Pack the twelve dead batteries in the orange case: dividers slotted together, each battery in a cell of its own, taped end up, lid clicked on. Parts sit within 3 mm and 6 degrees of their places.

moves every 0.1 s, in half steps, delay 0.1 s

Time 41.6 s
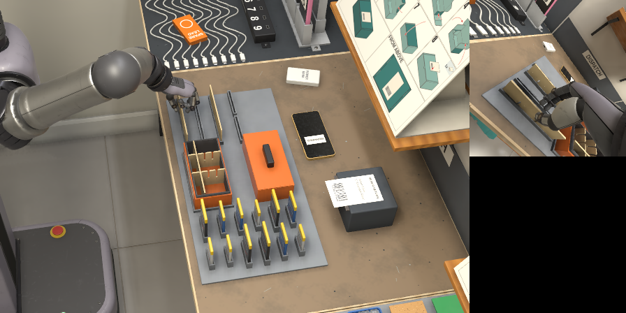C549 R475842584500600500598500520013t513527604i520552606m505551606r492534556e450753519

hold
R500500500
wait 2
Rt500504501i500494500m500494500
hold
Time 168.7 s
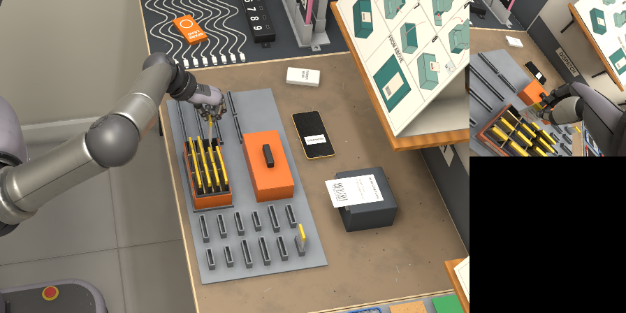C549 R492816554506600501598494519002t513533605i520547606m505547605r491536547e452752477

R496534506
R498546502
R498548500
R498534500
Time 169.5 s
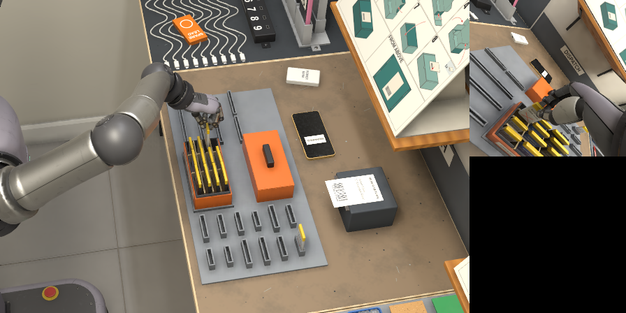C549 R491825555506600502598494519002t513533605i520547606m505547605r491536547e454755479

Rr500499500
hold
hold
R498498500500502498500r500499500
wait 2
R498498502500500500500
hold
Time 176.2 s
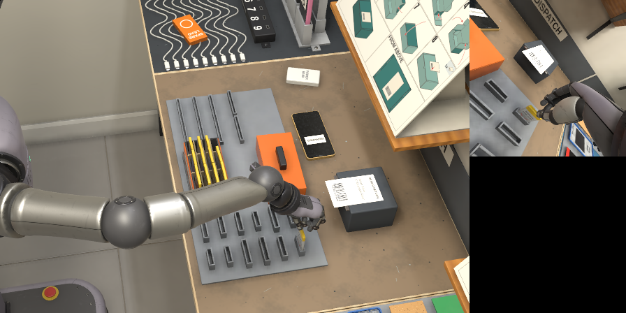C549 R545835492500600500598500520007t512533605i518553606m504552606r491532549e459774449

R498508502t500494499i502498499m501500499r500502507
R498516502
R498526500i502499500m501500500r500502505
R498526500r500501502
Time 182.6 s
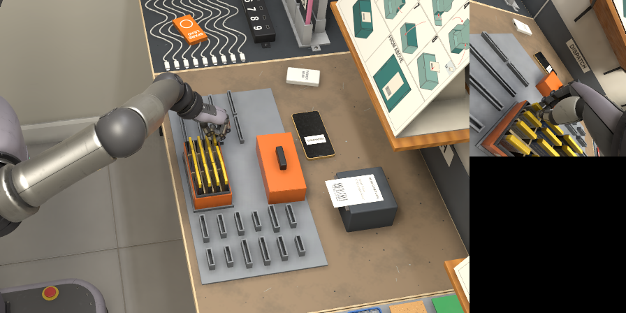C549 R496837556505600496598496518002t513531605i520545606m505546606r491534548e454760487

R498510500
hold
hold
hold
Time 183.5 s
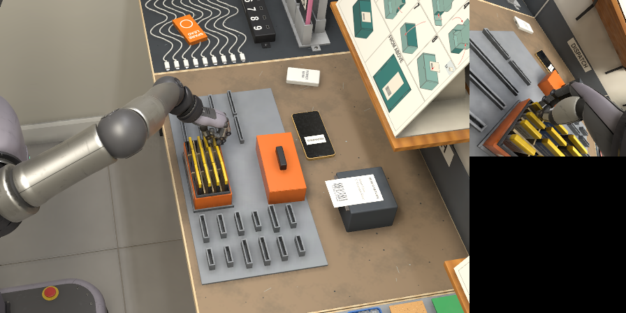C549 R496838556505600496598496518005t513531606i520548606m506548606r491533549e454760488

Rm500502500
Ri501502500
hold
Ri499502500m499501500
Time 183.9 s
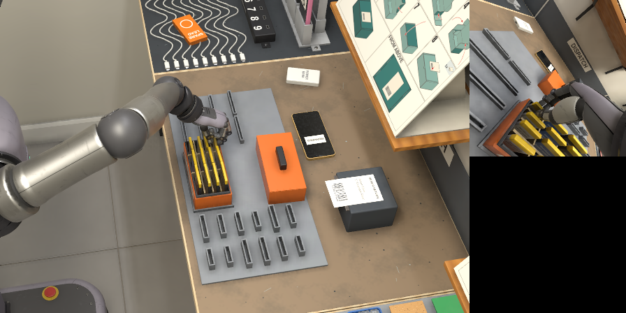C549 R496838556505600496598496518006t513531606i521550606m506550606r492532549e454760488

Ri499502500m499502500
Ri499502500
Ri499502500m499502500
Ri499502500
hold
R500488500i499501500m499500499
R500468500
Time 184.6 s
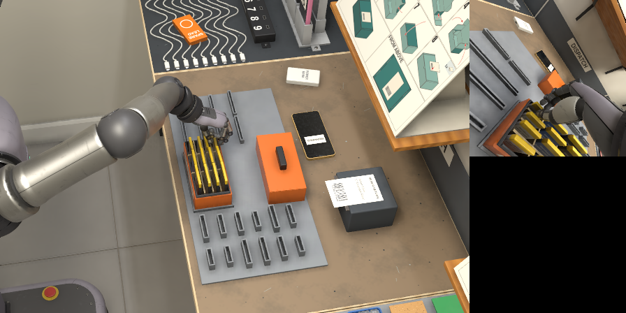C549 R496838556505600496598496518009t513531606i519554606m505553606r492532549e454760488

R506450498
R518442494i499500500
R548452487502500502500
R583470476504498504500
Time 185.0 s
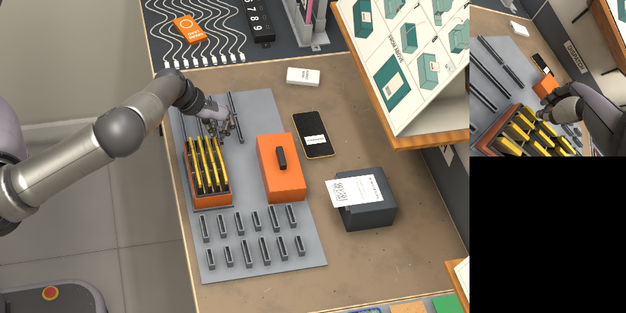C549 R497831555505600496598496518009t513531606i518554606m504553605r492532549e453758486

R615490467504498506500
R633506461504498506500
R625518463504498506500
R601528471504498504500
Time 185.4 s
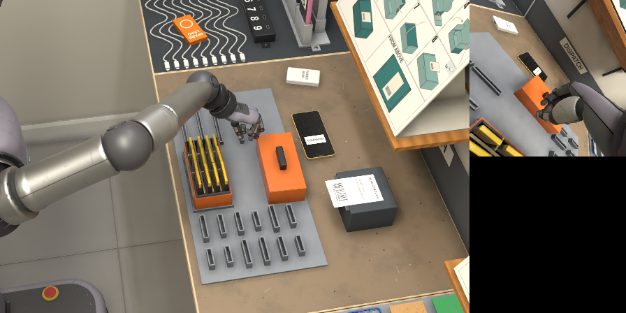C549 R516829550501600498598499519009t513531606i518554606m504553605r492532549e457763482

R568528480
R536518489
hold
hold
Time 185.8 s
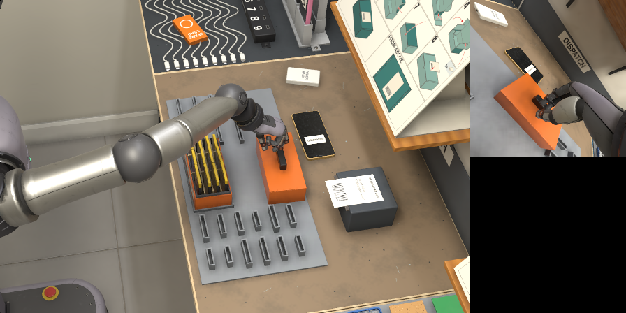C549 R527833547500600499598501520009t513531606i518554606m504553605r492532549e460772483

hold
hold
hold
hold
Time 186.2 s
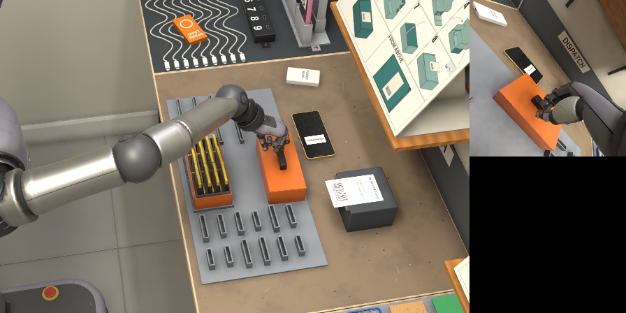C549 R528833547500600499598500520009t513531606i518554606m504553605r492532549e460772483

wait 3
Rt500495499i502498499m502500500r500501505
Rt500488499i502505499m502507500
Rm501507500
Ri501506500r500501503
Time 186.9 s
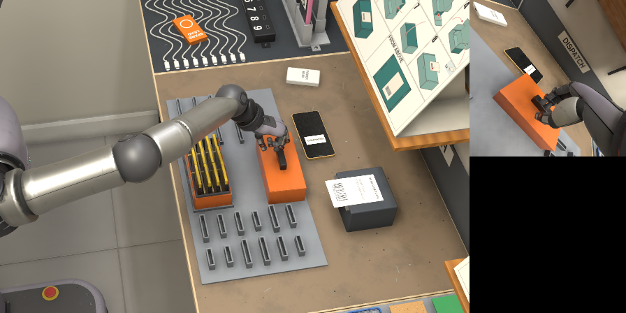C549 R528833547500600499598500520022t513523605i519557605m505557605r492533554e460772483

hold
hold
R500500500
R512504498502502500500
R526508495502504500500
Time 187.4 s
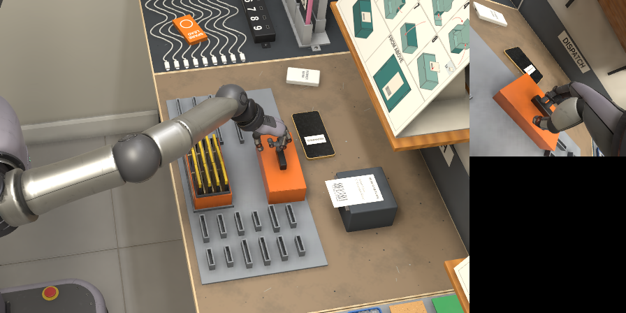C549 R528833547500600499598500520027t513520605i520559605m505560605r492533556e460772483

R538516493502506500500
R540524493500506498500
R528530495
R514530498
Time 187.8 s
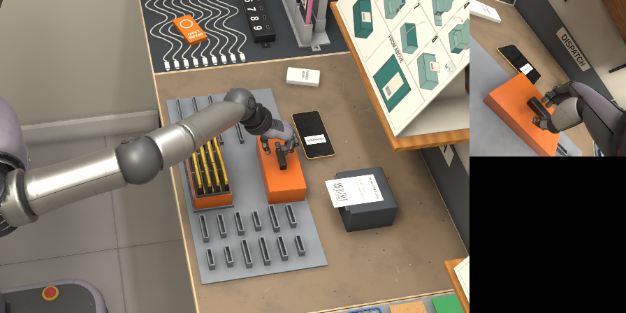C549 R533836546500600500599500517027t513520605i520559605m505560605r492533556e460777486

R504524500
R500518500
hold
hold
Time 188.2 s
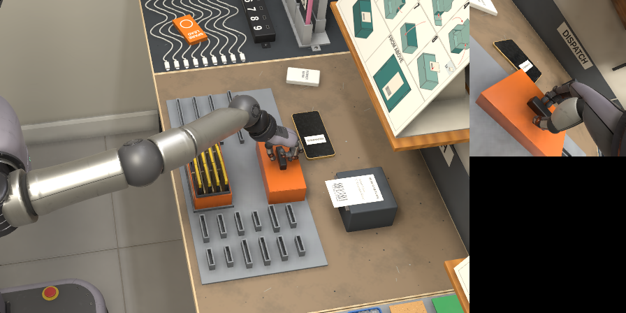C549 R535841545500600500599500516027t513520605i520559605m505560605r492533556e461781488

hold
hold
Rt500506500i500495500m500495500
hold
Ri500495500m500495500
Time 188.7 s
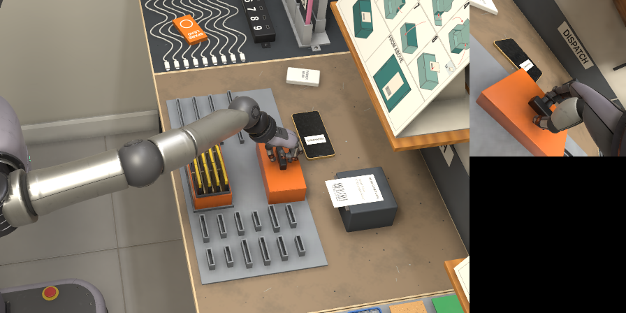C549 R535841546501600500599499516023t513522605i520557605m505558605r492533556e461781488

Rt500504500i500495500m500495500
Rt500504500i500495500m500495500
Rt499500500i500495500m500495500
Rt500501500i500498500m500499500
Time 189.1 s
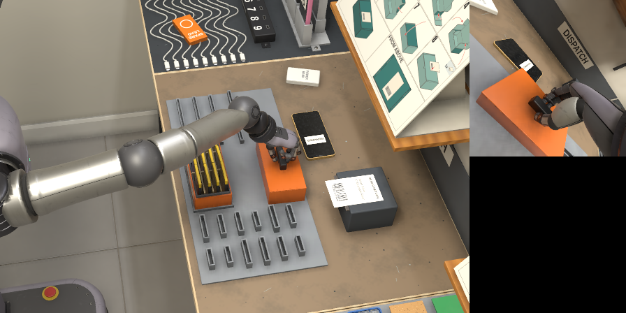C549 R535841546501600500599499516014t513526605i520552606m505552606r492533556e461781488

Rt500506498i499498499m500498498r500500499
Rt501511497i499497499m500496498r500500497
Rt501511497i499496499m500496498
R498488500i499495498m500495498
R498468500r500500498
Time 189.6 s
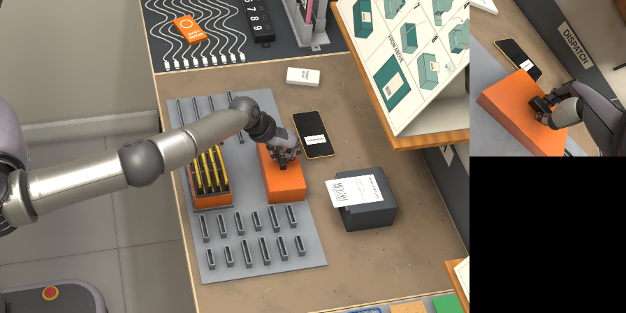C549 R535841546501600500599499516012t513527604i520551606m505552605r492534553e461781488

R498436500r500500498
R494400500r500500498
R476380499
R446382493r500500498
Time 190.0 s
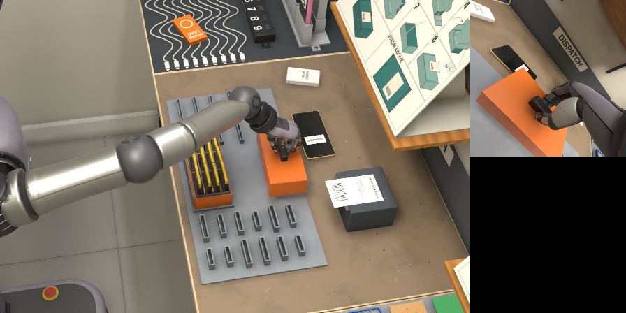C549 R535831545501600500599499516012t513527605i520551605m506551605r492534551e460777487

R412406490500498500500
R386440485
R370472483500496500500r500501498
R362490484500496502500
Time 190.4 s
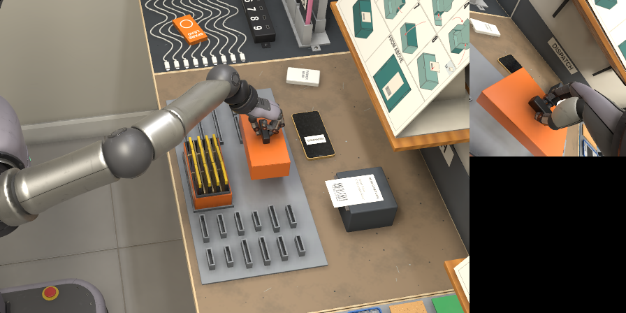C549 R518816543501600500598499517012t513527605i520551605m506551605r492534549e456759475

R362498484500496502500
R368498483500496502500
R390502485i500496499r500501499
R424508490
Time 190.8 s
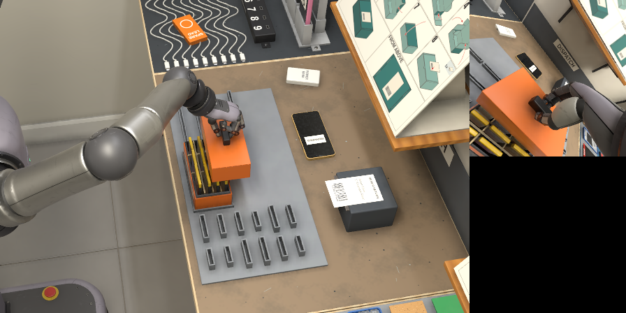C549 R497816541501600501598499520012t513527605i520551605m506551605r491535548e451750466

R458512497
hold
hold
hold
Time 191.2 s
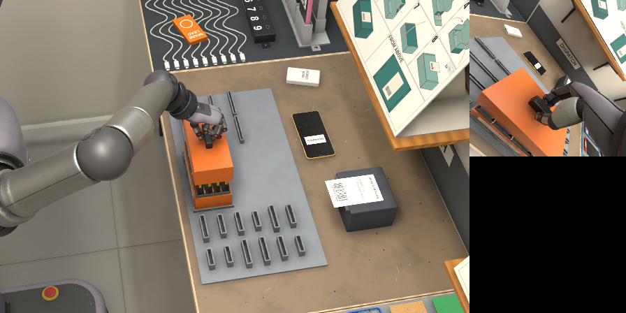C549 R492818540500600500598499520012t513527605i520551605m506551605r491535547e450749465

R498498500
hold
Rr500499501
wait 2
Rr500499500
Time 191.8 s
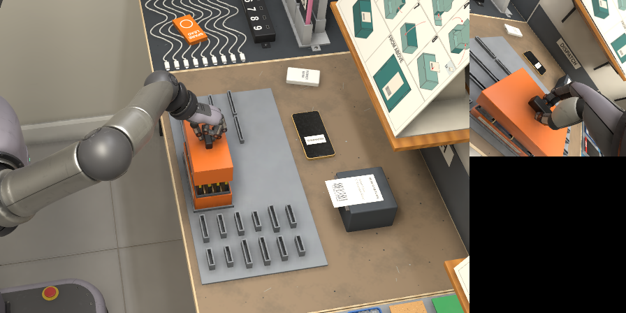C549 R492818540500600500598500520012t513527605i520551605m506551605r492535548e450749465

Rr500499500
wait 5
R498498500498500500500
R498502500
R498508500
R498516502498498500500
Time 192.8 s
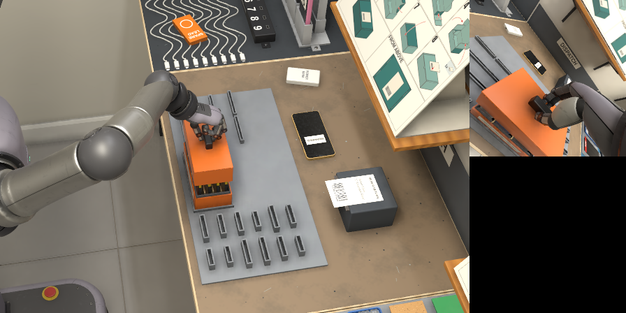C549 R492818540500600500598500520012t513527605i520551605m506551605r492534548e450749466

R498530502
R496538502
R496538502
R498530500
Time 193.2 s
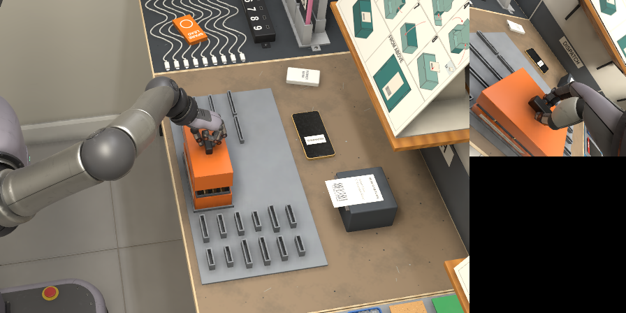C549 R492823540500600499598500521012t513527605i520551605m506551605r492534548e451750467

R498518500
hold
hold
hold
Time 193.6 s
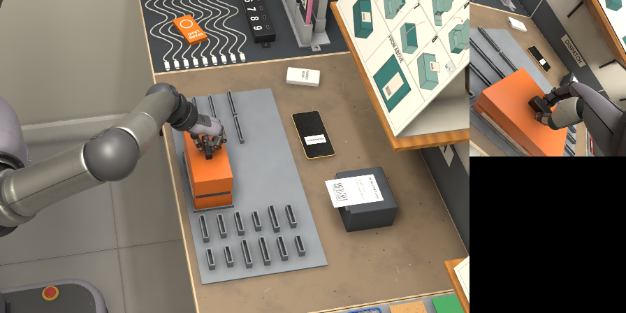C549 R492827540500600499598500521012t513527605i520551605m506551605r492534548e452752468

hold
R498500500
R498504500
R498508500
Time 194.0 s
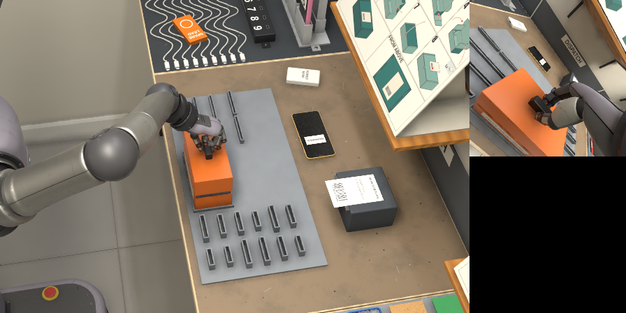C549 R492827540500600499598500521012t513527605i520551605m506551605r492534548e452752468

R498510502
R498512502
R498512502
R498514500
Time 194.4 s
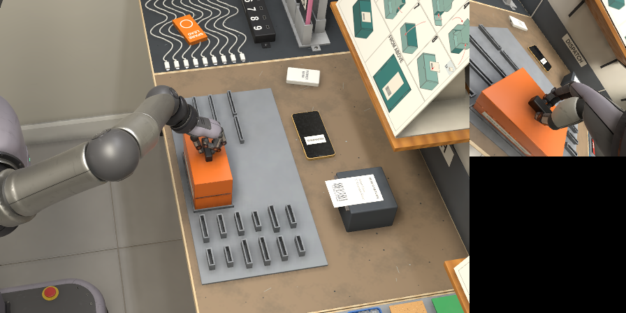C549 R492829540500600499598500521012t513527605i520551605m506551605r492534548e453753468

R498514500
R498514500
R498518500500500500500t501507498r500499501
R498522500
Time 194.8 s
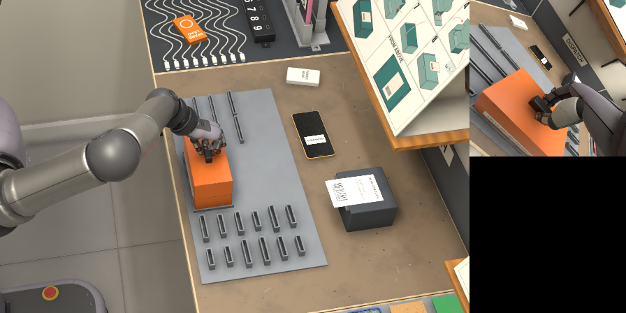C549 R492830540500600499598500521012t513527604i520551605m506551605r492534548e453753469

R498526500i499497499m500496498
R498530502r500499501
R498534502
R502500502500500500500t501504499
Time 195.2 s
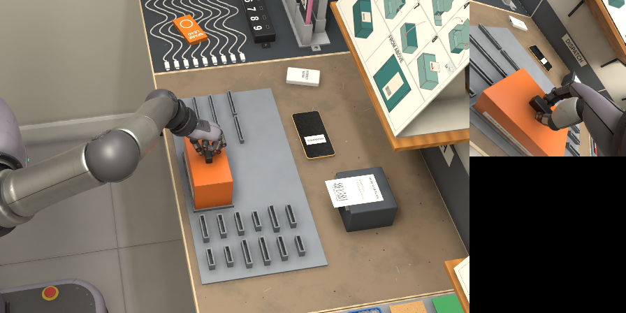C549 R492830540501600500598499521012t513527604i520552605m506552605r492532549e454754469

R502500502498500500500
hold
Rm500497499
Ri500499499
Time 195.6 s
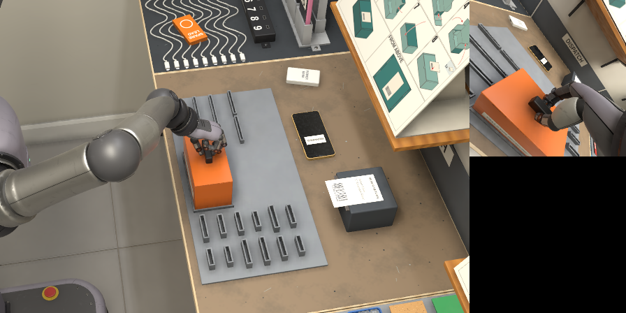C549 R492830540501600500598499521012t513526604i520551605m506551605r492532549e453753468

Ri500499500
R498502502t501505499m500498499
R496502500t500501500i500499500m500499500
Rt500499500i500501500m500501500
Rt500497500i500502500m500502500
Rt500496500i500503500m500503500
Rt500494500i500504500m500504500
Rt500485500i500514500m500513500r500501503
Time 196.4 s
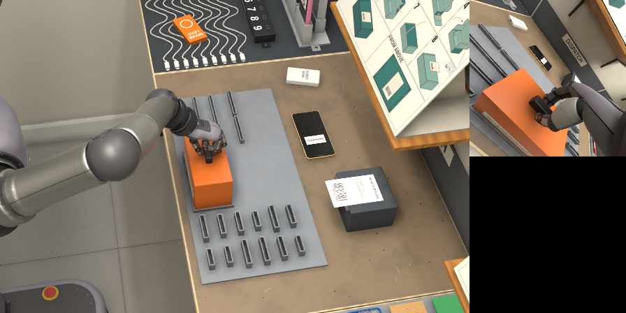C549 R492830540501600500598499521015t513525604i520553605m506553605r492532549e453753468

Rt500478500i500520500m500516500r500501504
Rt500478500i500521499m499513500r500501504
Rt500482499i499516498r500501503
Rt500489499i500504500m499503501r500501502
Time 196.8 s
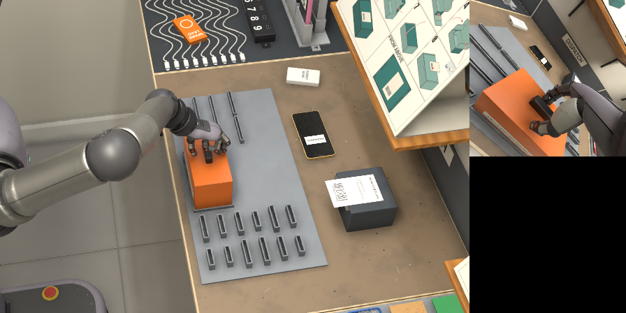C549 R492830540501600500598499521049t513507604i520571605m506568605r492533553e453753468

Rt500499500i500496501m500502501r500501502
Rt500507501m500500501
Rt500513501i500493500m500498499r500500498
Rt500513500i500495500m500497499
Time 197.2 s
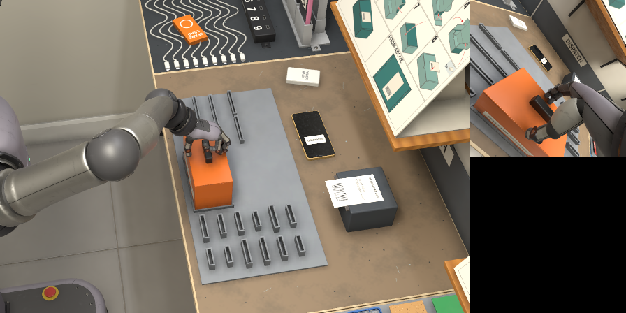C549 R492830540501600500598499521058t513500604i520573605m505569605r492534555e453753469

Rt500511500i500495500
R502500502t500503500i500501500m500503501r500500502
R502486502
R502468502t500499500
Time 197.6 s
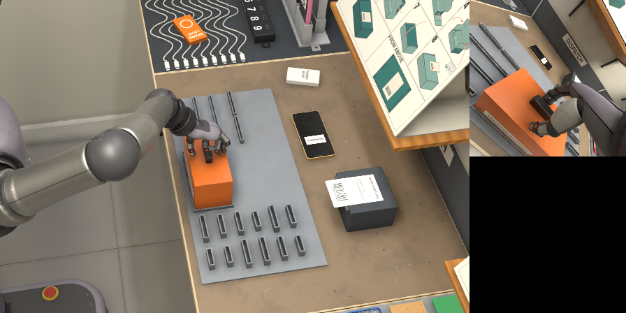C549 R492830540501600500598499521045t513509604i520568605m505567605r492534553e453753468

R500440502500500500500t500499500
R498416500
R496400500
R496398500
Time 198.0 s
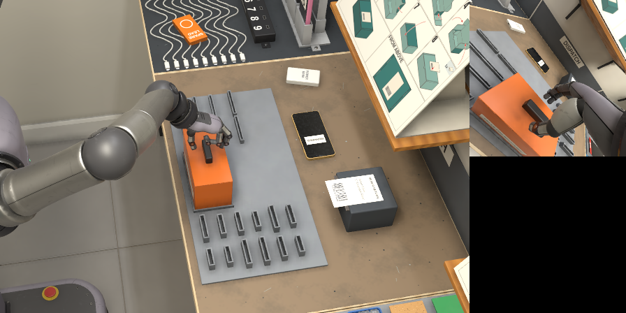C549 R492823540501600500598499521049t513508604i520570605m505570605r492534555e451750467

R498414500
R498434500
R498460502
hold
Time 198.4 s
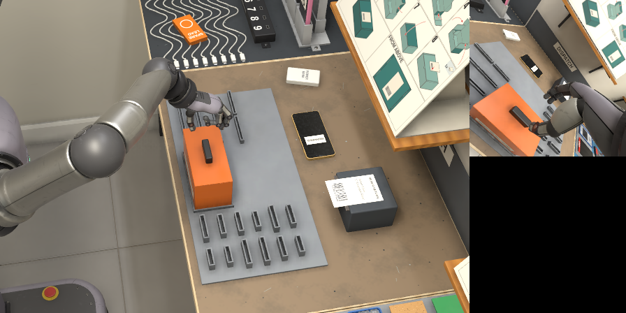C549 R492808540501600500598499521049t513508604i520571605m505570605r492534555e448746464

R498494502
hold
R500500500502500500500
hold
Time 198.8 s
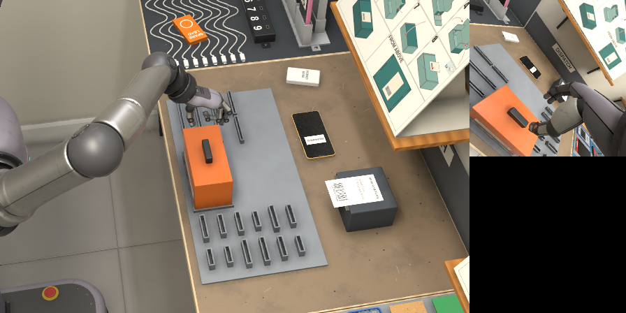C549 R492806540501600500598500521049t513508604i520571605m505570605r492534555e447745464

hold
hold
hold
hold
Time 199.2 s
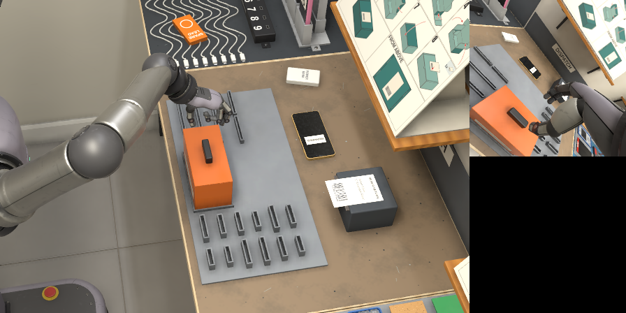C549 R492806540501600501598499521049t513508604i520571605m505570605r492534555e447745463

hold
R498498502
hold
hold
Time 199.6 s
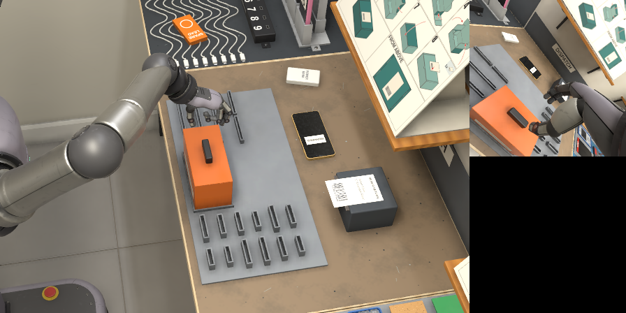C549 R492806540500600501598499521049t513508604i520571605m505570605r492534555e447745463

hold
hold
hold
hold
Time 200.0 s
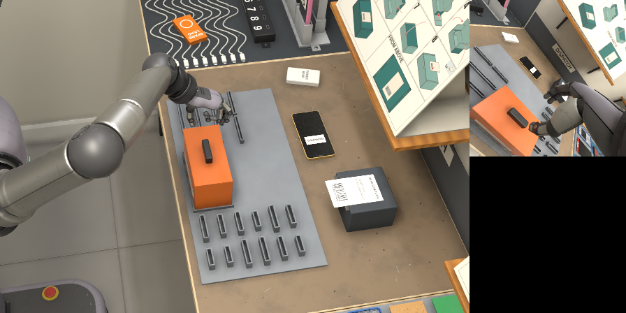C549 R492806540500600500598499521049t513508604i520571605m505570605r492534555e447745463

done
